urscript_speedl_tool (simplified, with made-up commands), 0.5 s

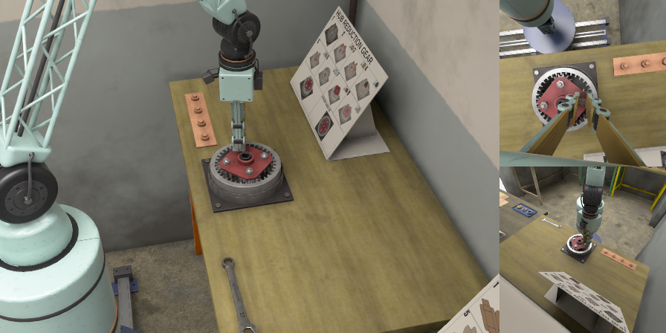R -41 1040 1319, 0 100 0, 4 0 100, 17. Camera 1938, -1 65 76, 100 1 0

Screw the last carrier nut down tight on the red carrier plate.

speedl(in_tool([-0.003, 0.007, 0.001, -0.01, -0.01, 1.49]), a=5)
rq_move(238)
